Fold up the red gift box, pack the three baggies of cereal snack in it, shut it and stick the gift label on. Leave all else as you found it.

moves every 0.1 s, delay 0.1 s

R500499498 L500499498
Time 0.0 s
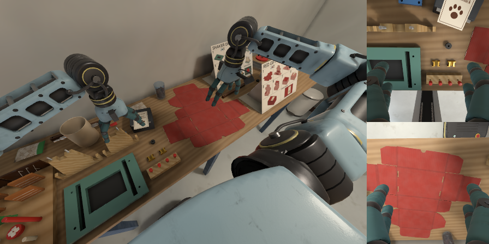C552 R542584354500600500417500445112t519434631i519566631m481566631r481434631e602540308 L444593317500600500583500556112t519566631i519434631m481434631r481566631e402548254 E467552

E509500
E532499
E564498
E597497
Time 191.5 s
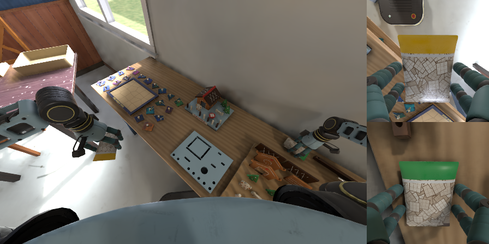C556 R654656315500600500424500435074t519456631i519547631m481546631r481455631e625558258 L427609299500600500400500491074t519545631i519454631m481454631r481545631e373552244 E495556

R499438499
R499431499
R499427499
R497427499e501480477
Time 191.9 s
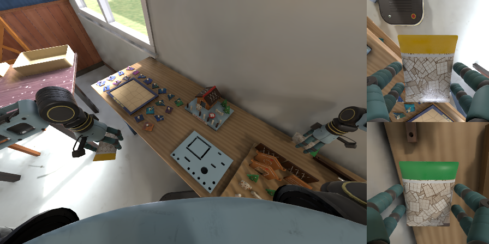C556 R654639315500600500424501435074t519456631i519547631m481546631r481455631e627549252 L427609299500600500400500491074t519545631i519454631m481454631r481545631e373552244 E495556

R487431498499503500500
R473439498500506501500
R456456498500509501500
R441474498500511501500
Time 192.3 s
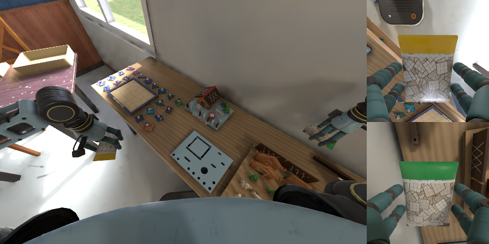C556 R651617315501600500423501437074t519456631i519547631m481546631r481455631e627543244 L427609299500600500400500491074t519545631i519454631m481454631r481545631e373552244 E495556

R431487498499513501500
R427494498499514501500
R425497498499514501500
R425497497500514501500
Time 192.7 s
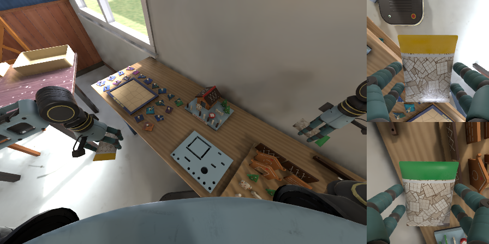C556 R632611315501600500415501447074t519456631i519547631m481546631r481455631e626539240 L427609299500600500400500491074t519545631i519454631m481454631r481545631e373552244 E495556

R425497497500514501500
R425497497500514501500
R425498498500514501500
R425498498500514501500
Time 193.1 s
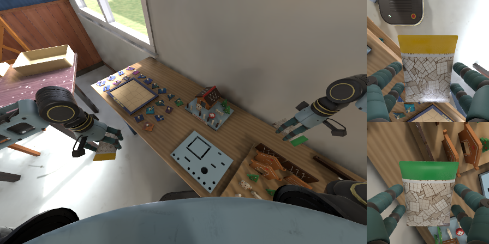C556 R608610314501600500408501461074t519456631i519547631m481546631r481455631e627540242 L427609299500600500400500491074t519545631i519454631m481454631r481545631e373552244 E495556

R425499498500514501500
R425499497500515501500
R426498497500514501500
R430497498500514501500
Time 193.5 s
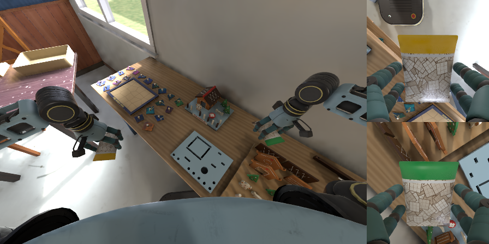C556 R585609314501600500403501476074t519456631i519547631m481546631r481455631e627546251 L427609299500600500400500491074t519545631i519454631m481454631r481545631e373552244 E495556

R441498498500511501500
R454498498500509501500
R471499498
hold
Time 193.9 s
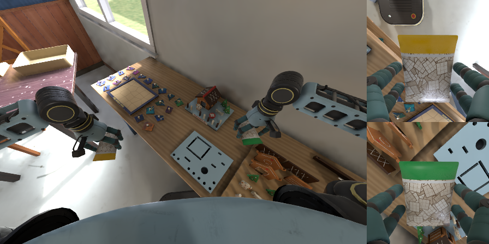C556 R565609314501600500401501489074t519456631i519547631m481546631r481455631e624557265 L427609299500600500400500491074t519545631i519454631m481454631r481545631e374552244 E495556

hold
hold
hold
hold
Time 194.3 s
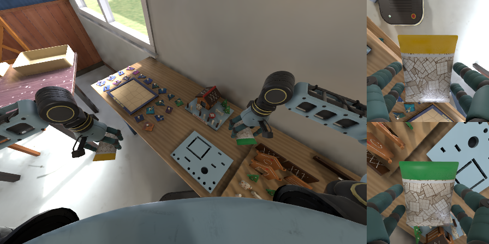C556 R561609313501600500400501491074t519456631i519547631m481546631r481455631e622559268 L427609299500600500400500491074t519545631i519454631m481454631r481545631e374552244 E495556

hold
hold
hold
R501500499
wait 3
B499500499
B493500492
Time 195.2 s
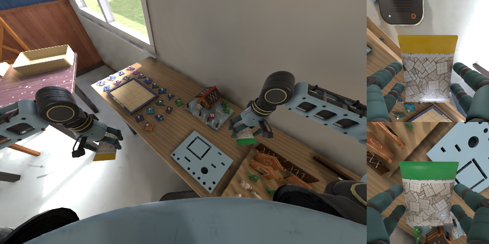C556 R562609314500600500400500491074t519456631i519547631m481546631r481455631e622559268 L427609299500600500400500491074t519545631i519454631m481454631r481545631e374552244 E495556

B482500479
B469501465
B457502452
B447503442
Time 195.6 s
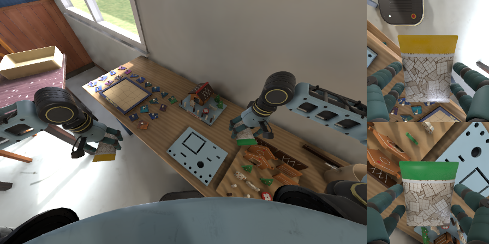C556 R562609312501600499400500491074t519456631i519547631m481546631r481455631e622558269 L427609298500600500400500491074t519545631i519454631m481454631r481545631e373552241 E495556

B441503435
B438504431
B439504430
B441504433
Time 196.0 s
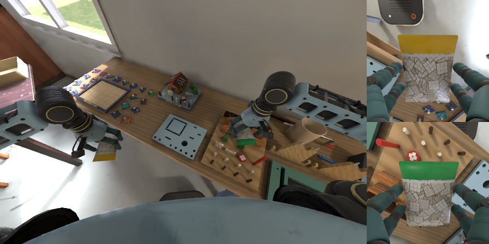C556 R561609313500600500400500491074t519456631i519547631m481546631r481455631e620558274 L427608299500600501400500491074t519545631i519454631m481454631r481545631e372552244 E495556

B447503440
B455502449
B465501460
B477501474
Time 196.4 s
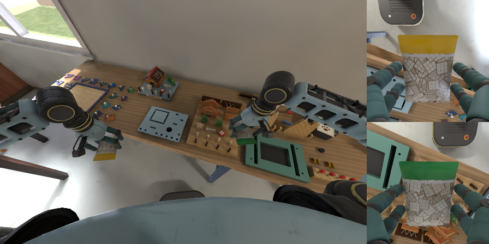C556 R561609314500600500400500491074t519456631i519547631m481546631r481455631e621559273 L427608300500600501400500491074t519545631i519454631m481454631r481545631e373552246 E495556

B490500489
B499498498
B501494499
B500490497
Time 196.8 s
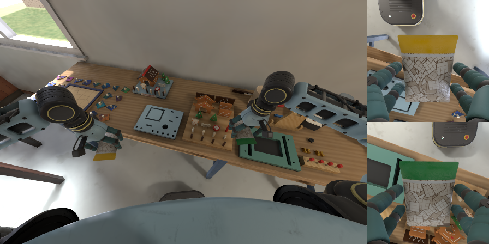C556 R562609314500600500400500491074t519456631i519547631m481546631r481455631e623559268 L427609299500600501400500491074t519545631i519454631m481454631r481545631e374552245 E495556

B499485495
B499481494
B499476493
B499472491
